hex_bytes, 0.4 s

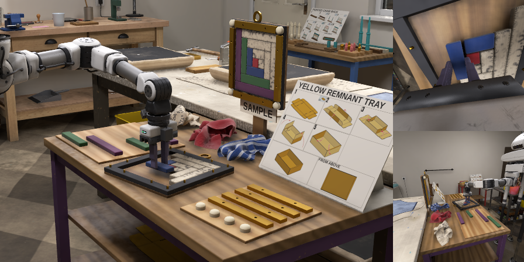R -109 598 1719, 0 100 0, 70 0 72, 31. Base. Camera 642, 0 28 96, 100 0 0

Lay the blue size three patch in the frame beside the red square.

7CD83785F800800800FFF800800800
